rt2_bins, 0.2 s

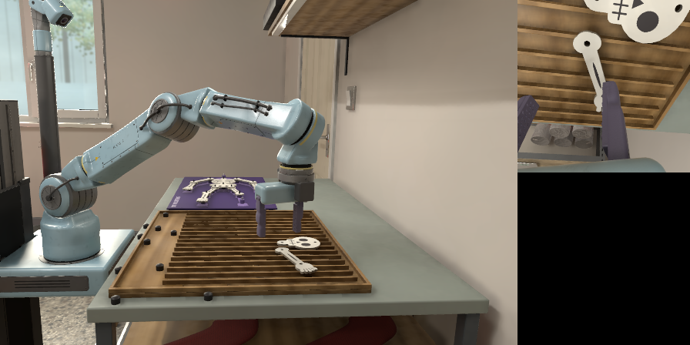R 624 -358 937, 0 0 -100, 94 34 0, 65. Base. Camera 495 -1087 1173, 8 98 -18, 100 -7 2

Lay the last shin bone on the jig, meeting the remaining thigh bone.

0 130 123 122 128 128 128 160 128 128 128
